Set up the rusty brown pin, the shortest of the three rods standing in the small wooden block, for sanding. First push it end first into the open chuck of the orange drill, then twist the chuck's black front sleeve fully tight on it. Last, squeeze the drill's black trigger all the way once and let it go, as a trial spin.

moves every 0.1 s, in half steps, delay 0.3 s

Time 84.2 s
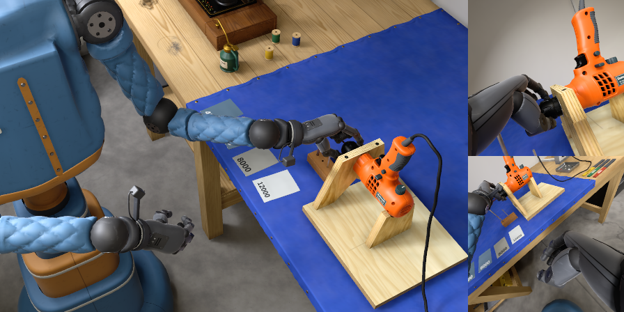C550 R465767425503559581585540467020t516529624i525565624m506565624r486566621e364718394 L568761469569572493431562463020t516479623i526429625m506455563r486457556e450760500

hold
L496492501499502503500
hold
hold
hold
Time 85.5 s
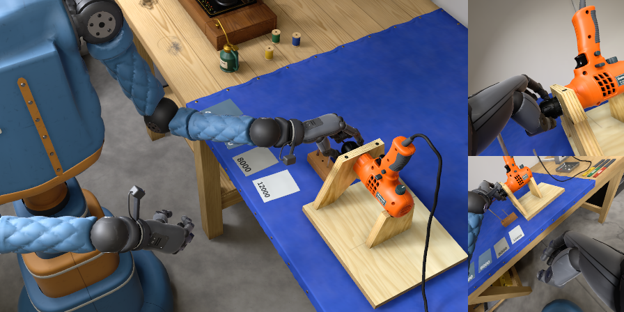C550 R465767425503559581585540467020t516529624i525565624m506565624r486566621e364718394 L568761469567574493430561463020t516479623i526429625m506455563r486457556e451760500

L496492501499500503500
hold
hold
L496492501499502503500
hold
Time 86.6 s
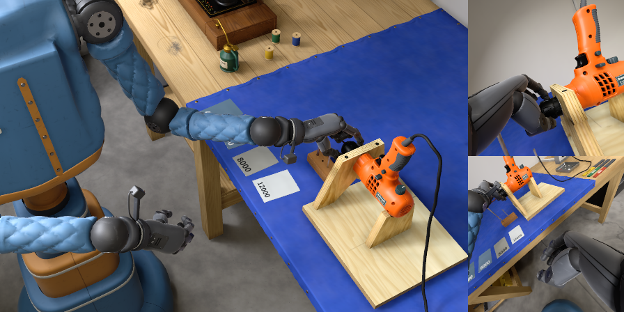C550 R465767425503559581585540467020t516529624i525565624m506565624r486566621e364718394 L568761469566575492429559462020t516479623i526429625m506455563r486457556e451760499

L496492501499502503500
hold
L496492501499500503500
hold
hold
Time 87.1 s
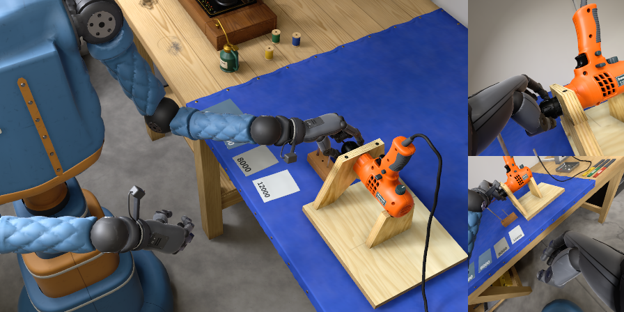C550 R465767425503559581585540467020t516529624i525565624m506565624r486566621e364718394 L568761469565575492428558462020t516479623i526429625m506455563r486457556e451760500

L496492501499502503500
hold
hold
hold
L496492501499500503500
hold
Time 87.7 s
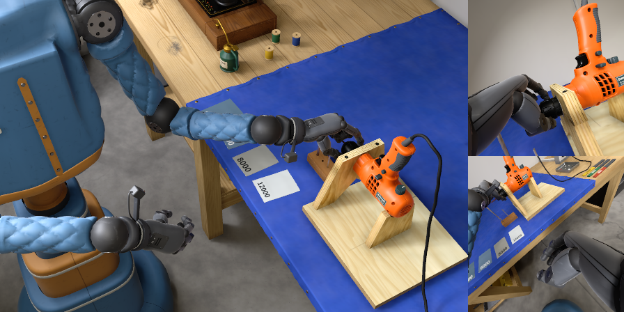C550 R465767425503559580585540467020t516529624i525565624m506565624r486566621e364718394 L568761469565576491428558462020t516479623i526429625m506455563r486457556e452760500

L496492501499502503500
hold
L496492501499502503500
hold
hold
L496492501499500503500
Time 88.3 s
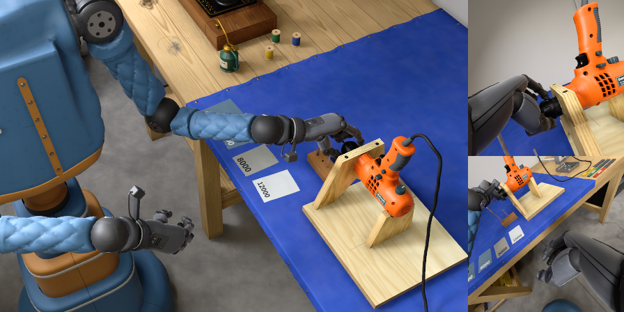C550 R465767425503559580585540467020t516529624i525565624m506565624r486566621e364718394 L568761469564576491427557462020t516479623i526429625m506455563r486457556e452760499

hold
L496492501499502503500
hold
L496492501499502503500t509458482
hold
L496492501499500503500
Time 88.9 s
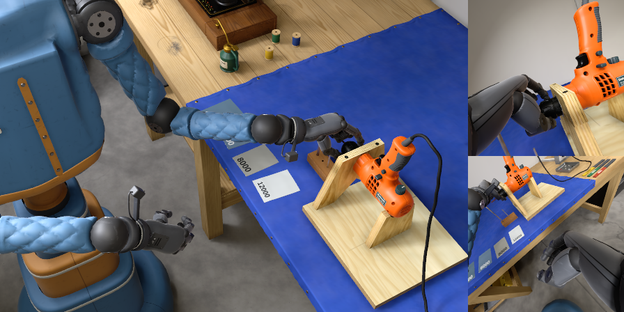C550 R465767425503559581585540467020t516529624i525565624m506565624r486566621e364718394 L568761469564576491427556461020t516479623i526429625m506455563r486457556e452760499

hold
L496492501499502503500
hold
L496492501499500503500
hold
hold
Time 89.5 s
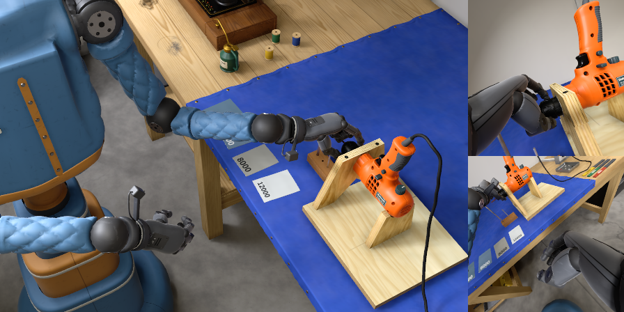C550 R465767425503559581585540467020t516529624i525565624m506565624r486566621e364718394 L568761469563577491427556461020t516479623i526429625m506455563r486457556e452760499

L496492501499502503500
hold
hold
L496492501499500503500
hold
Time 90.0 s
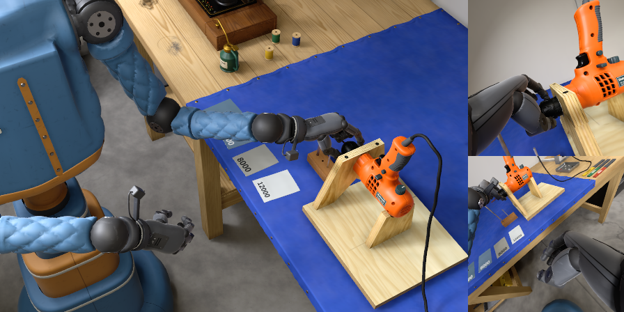C550 R465767425503559581585540467020t516529624i525565624m506565624r486566621e364718394 L568761469563577491426555461020t517479623i526429625m506455563r486457556e452760499

hold
L496492501498502504500
hold
hold
hold
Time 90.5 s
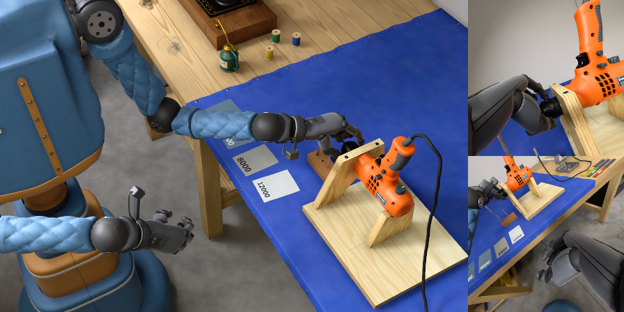C550 R465767425503559581585540467020t516529624i525565624m506565624r486566621e364718394 L568761469562578490426554461020t517479623i526429625m506455563r486457556e453759499

L494492499499500503500
hold
hold
L496492501
hold
L496492501499502503500
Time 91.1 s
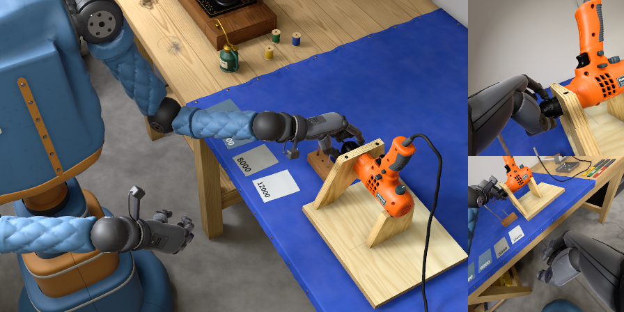C550 R465767425503559580585540467020t516529624i525565624m506565624r486566621e364718394 L568761469561579490425553460020t517479623i526429625m506455563r486457556e453759499

hold
L496492501499500503500
hold
hold
L496492501499502503500
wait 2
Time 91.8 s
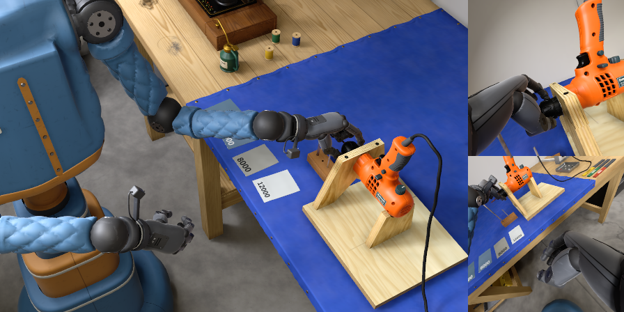C550 R465767424503559581585540467020t516529624i525565624m506565624r486566621e364718394 L568761469560579490425552460020t517479623i526429625m506455563r486457556e453759499

hold
L496492501498500504500
hold
hold
hold
hold
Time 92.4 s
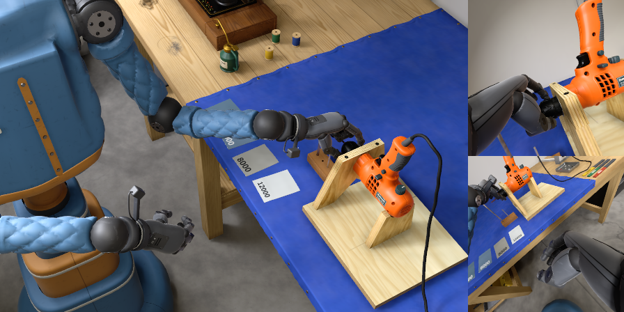C550 R465767425503559580585540467020t516529624i525565624m506565624r486566621e364718394 L568761469560580489424551460020t517479623i526429625m506455563r486457556e453759499

hold
hold
L496492501499502503500
hold
L496492501499500503500
Le509496503
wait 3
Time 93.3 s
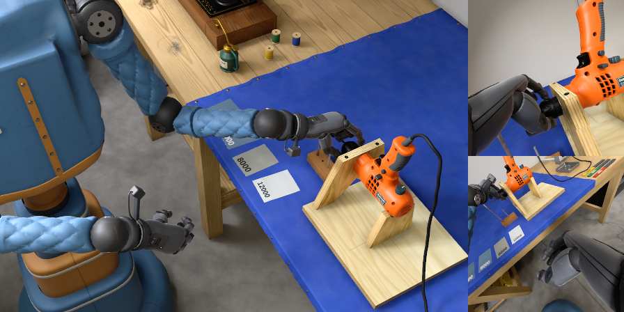C550 R465767425503559581585540467020t516529624i525565624m506565624r486566621e364718394 L568761469559580488423550460020t517479623i526429625m506455563r486457556e454759499

L496492501499502503500
hold
hold
hold
L496492501498500504500
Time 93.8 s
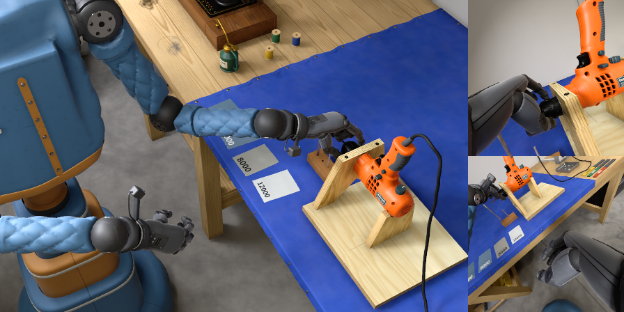C550 R465767425503559581585540467020t516529624i525565624m506565624r486566621e364718394 L568761469558580488423550460020t517479623i526429625m506455563r486457556e454759500

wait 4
Lt507458482
hold
L496492501499502503500
hold
hold
L496492501499500503500
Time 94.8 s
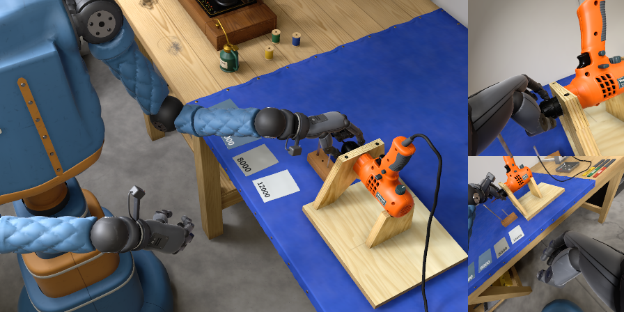C550 R465767425503559581585540467020t516529624i525565624m506565624r486566621e364718394 L568761469557581488423549459020t516479623i526429625m506455563r486457556e455759500

hold
L496492501499502503500
hold
L496492501499502503500
hold
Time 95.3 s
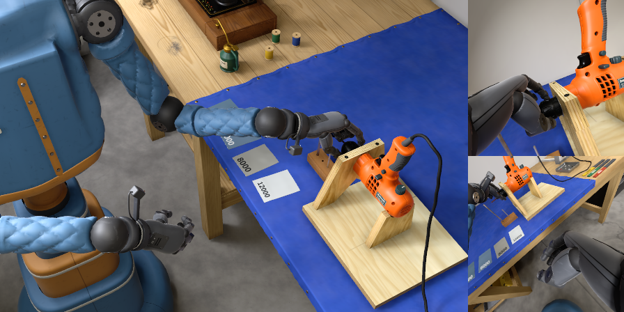C550 R465767425503559581585540467020t516529624i525565624m506565624r486566621e364718394 L568761469557581488423548459020t516479623i526429625m506455563r486457556e455759499

hold
L496492501499502503500
hold
hold
L496492501499502503500
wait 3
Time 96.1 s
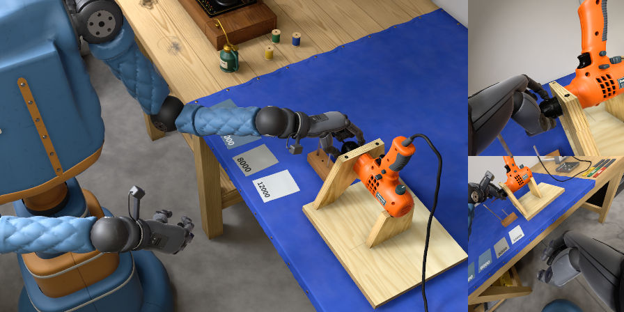C550 R465767425503559581585540467020t516529624i525565624m506565624r486566621e364718394 L568761469556582487422547459020t516479623i526429625m506455563r486457556e455758499

L496492501499502503500
hold
hold
L496492501499500503500
hold
L496492501499502503500
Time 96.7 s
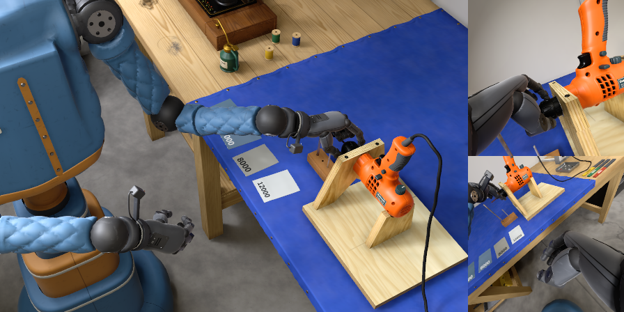C550 R465767425503559581585540467020t516529624i525565624m506565624r486566621e364718394 L568761469555582486421546459020t516479623i526429625m506455563r486457556e455758499

hold
L496492501499502503500
hold
hold
L496492501499502503500
hold
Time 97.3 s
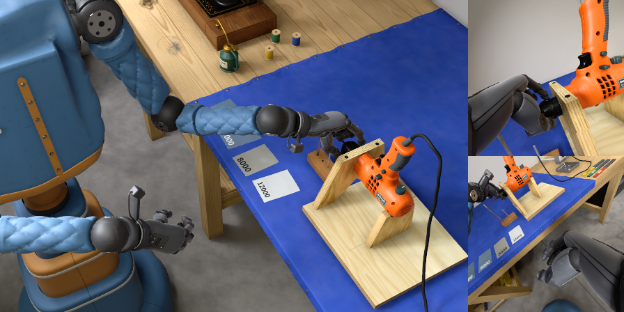C550 R465767425503559581585540467020t516529624i525565624m506565624r486566621e364718394 L568761469555583486421545458020t516479623i526429625m506455563r486457556e455758499

hold
L496492501499502503500
hold
hold
L496492501501502504500
hold
L496492501499502503500
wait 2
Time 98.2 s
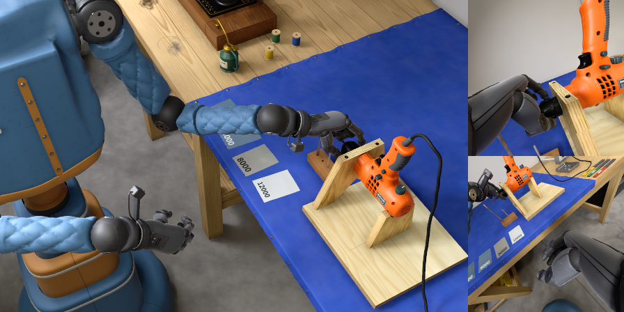C550 R465767425503559581585540467020t516529624i525565624m506565624r486566621e364718394 L568761469553583486420544458020t516479623i526429625m506455563r486457556e456758499

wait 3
L496492501499502503500
hold
hold
L496492501499500503500
hold
L496492501499502503500
hold
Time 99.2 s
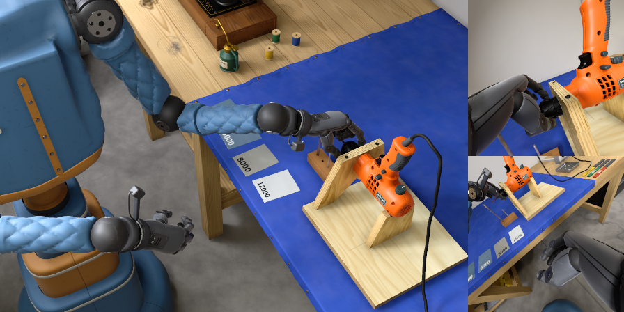C550 R465767425503559581585540467020t516529624i525565624m506565624r486566621e364718394 L568761469553584485420543458020t516479623i526429625m506455563r486457556e456758499

L496492501499502503500t509458482
hold
L496492501499502503500
hold
hold
L496492501499502503500
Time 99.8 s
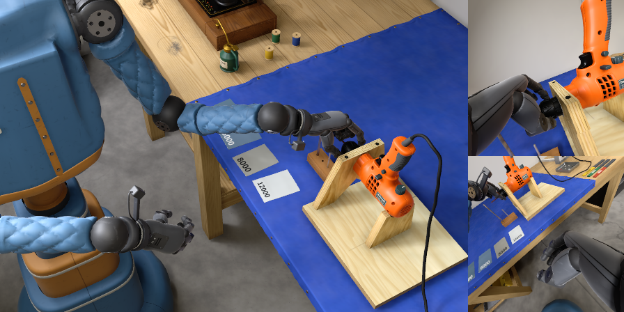C550 R465767425503559580585540467020t516529624i525565624m506565624r486566621e364718394 L568761469552584485420542457020t516479623i526429625m506455563r486457556e456758499

hold
hold
L496492501499500503500
hold
hold
L496492501499502503500
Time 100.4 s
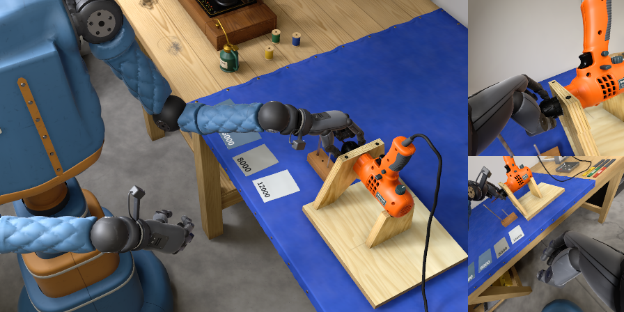C550 R465767425503559581585540467020t516529624i525565624m506565624r486566621e364718394 L568761469551585485419541458020t517479623i526429625m506455563r486457556e457758499

hold
hold
hold
L496492501498502504500
hold
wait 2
